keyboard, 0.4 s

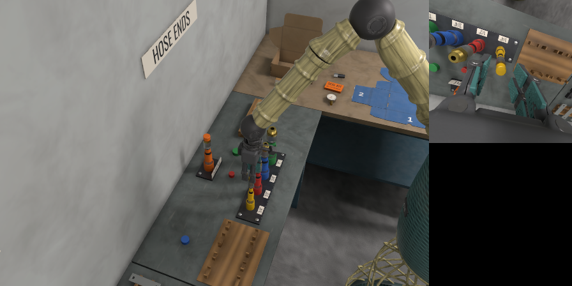R 90 1158 958, 0 100 -1, -39 -1 -92, 45. Base. Camera 1388, -3 72 69, 100 4 0

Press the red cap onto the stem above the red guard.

> a24 r24 w57 z3
